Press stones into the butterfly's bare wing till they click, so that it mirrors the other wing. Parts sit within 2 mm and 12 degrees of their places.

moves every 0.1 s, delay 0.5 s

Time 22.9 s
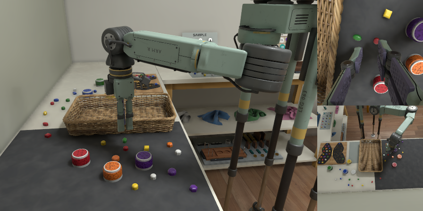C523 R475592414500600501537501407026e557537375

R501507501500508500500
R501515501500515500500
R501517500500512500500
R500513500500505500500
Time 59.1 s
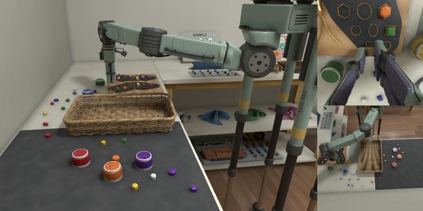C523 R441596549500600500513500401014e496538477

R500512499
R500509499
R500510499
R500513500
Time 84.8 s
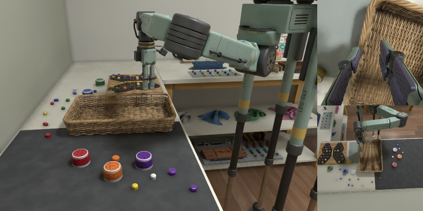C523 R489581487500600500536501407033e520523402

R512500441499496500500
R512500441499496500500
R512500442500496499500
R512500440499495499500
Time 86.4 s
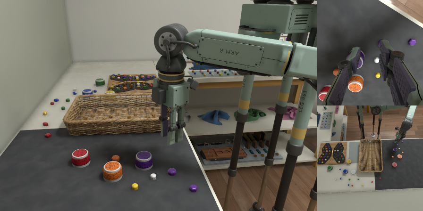C523 R509587389500600500558500418033e598537372

hold
hold
R499508500500504500500
R499515500500507500500
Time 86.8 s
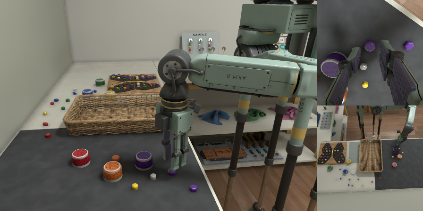C523 R510597385500600500561500420033e599541372

R499517500500506500500
R500513500
R500508500
R500504500
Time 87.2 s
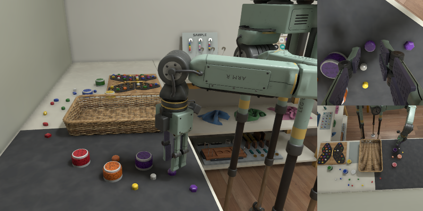C523 R510598385500600500559500419033e599542372

hold
hold
R500500500500500500467
hold
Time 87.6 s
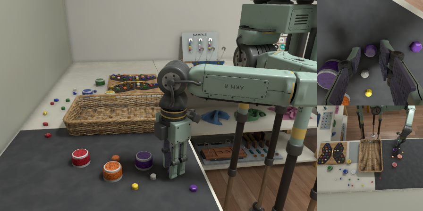C523 R510604385500600500555500416033e599544371

hold
hold
hold
hold
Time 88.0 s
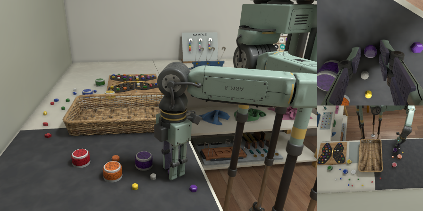C523 R510604385500600500555500416032e599545371

hold
hold
R500489500
R499477501500501500500
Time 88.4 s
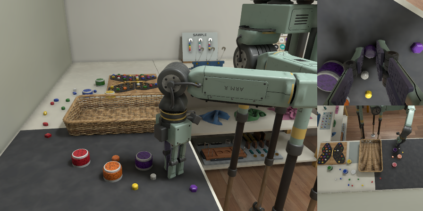C523 R510604385500600500555500416021e599545371

R497462508500502500500
R495456517500503500500
R490458531500504500500
R487469542500504500500
R484482550501504499500
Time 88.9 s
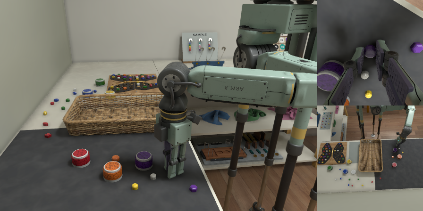C523 R510603385500600500555500416020e599544371

R483491552501504500500
R483496555501504500500
R483499556500504500500
R483500554500503500500
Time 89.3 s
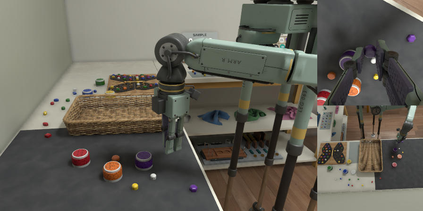C523 R508587392499600500551500414020e595535372

R482500554501503500500
R482500554501504500500
R483500555501504501500
R483500555501504501500
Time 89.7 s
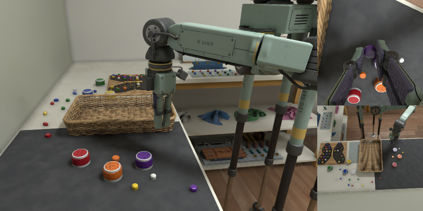C523 R500581416500600500546499411020e576529373

R482500556501504500500
R482500556500504500500
R483500554500503501500
R483500555500503501500
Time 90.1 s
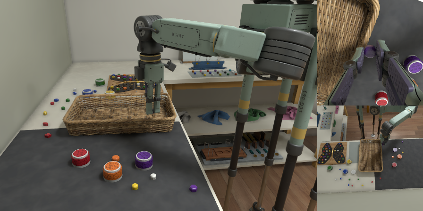C523 R493581438501600499541499409020e556525378

R482500555501504500500
R482500555501504500500
R483500553501504501500
R483500555500504501500
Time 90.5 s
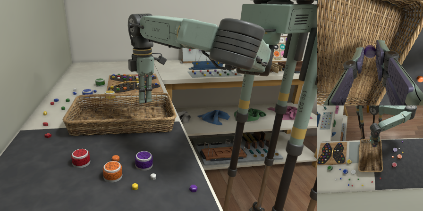C523 R487581458501600500537499407020e540523386

R483500554500503501500
R482500555501503501500
R482500553501504501500
R482500554501504501500
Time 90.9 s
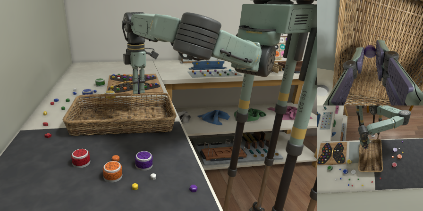C523 R478581484501600500531500405020e517521406

R482500554500504501500
R483500554500504500500
R483500554500504500500
R482504553501503501500
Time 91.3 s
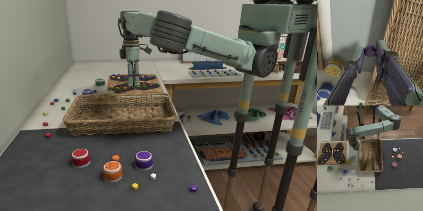C523 R472582504500600500527499404020e507521421

R482509552501503501500
R485521544501504501500
R488532536500504501500
R492536521500503501500
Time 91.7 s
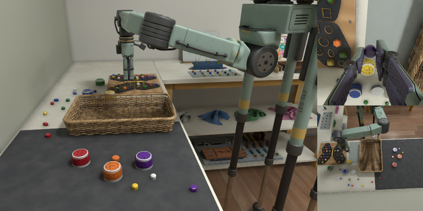C523 R465581527501600499521499402020e499523443

R496530509501502501500
R498517500
hold
hold
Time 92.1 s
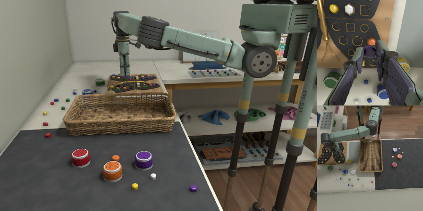C523 R459585548501600500517500401020e496528466

hold
R500505499
R500510499500501500500
R500511500
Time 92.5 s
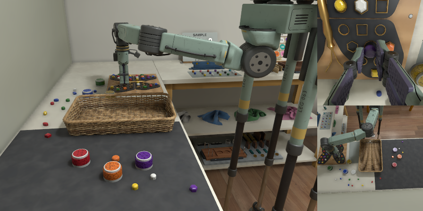C523 R457597554500600500514500401020e495534472

R500510500
R500511500
R500513500
R500513499
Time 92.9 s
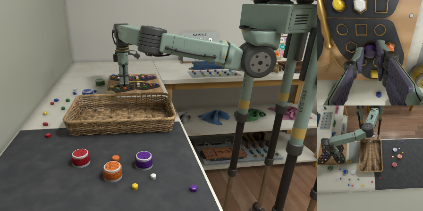C523 R457598554500600500513500401020e495535472

R500512499
R500507499
R500503499
R500502499
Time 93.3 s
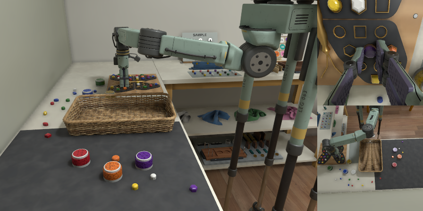C523 R457601554500600501513501401020e495537471

hold
hold
R500502499499500500510
R500502499499500500506
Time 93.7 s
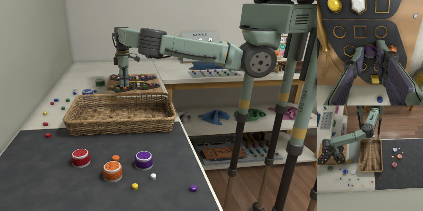C523 R457601554500600500513500401020e495537471

hold
hold
hold
hold
R500490500500499500500
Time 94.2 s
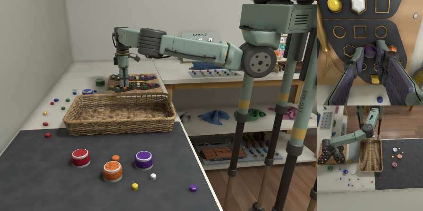C523 R457602554500600500513500401022e495537472

R500478498
R502463492501497500500
R504458481500496499500
R507463467500496500500
R510474454500496500500
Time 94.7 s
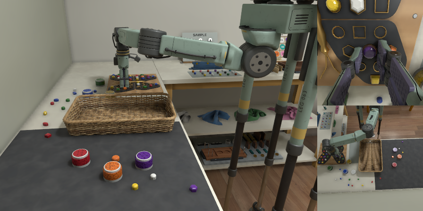C523 R457602553500600499513499401026e495536472

R513486447500495499500
R513494444500495499500e509488444
R513499445500496499500
R513500443500496499500
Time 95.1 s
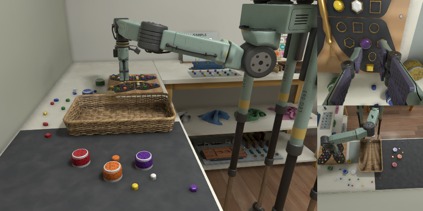C523 R458589550500600500516500401027e496530468

R514501443499496499500
R513501443499496499500
R513500445500496499500
R513500444500495499500
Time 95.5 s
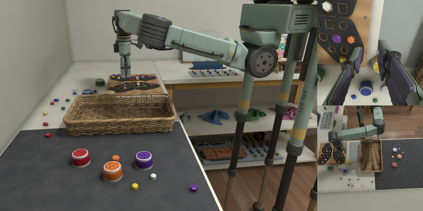C523 R463581527499600500523501403027e499522441

R513501444499495499500
R513501445499496499500
R513501444500496499500
R513500444500496500500
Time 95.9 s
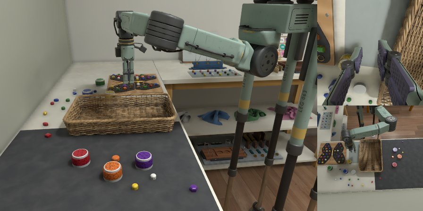C523 R468581504500600500529500404027e508521419

R513500444499496500500
R513500444499496499500
R513500445500495499500
R513500444500495499500
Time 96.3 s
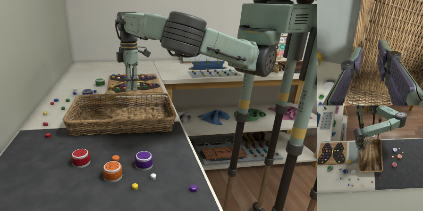C523 R474582481500600500535500406027e522522400

R513500444499496500500
R513500444499496500500
R513500444499496500500
R513500444500495499500
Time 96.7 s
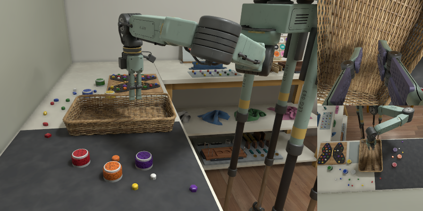C523 R479581458500600500540500409027e539523386

R513500445500496499500e540503489
R513501445499496500500
R513500445499496500500
R513501444499495500500
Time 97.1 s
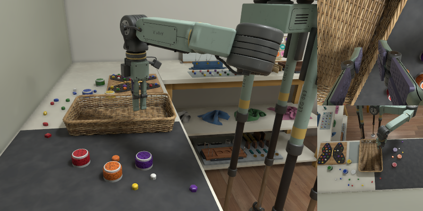C523 R484581435500600500546500411027e557526377

R513502443500495500500
R513505445500496500500
R511516453499496500500
R509527461499496499500
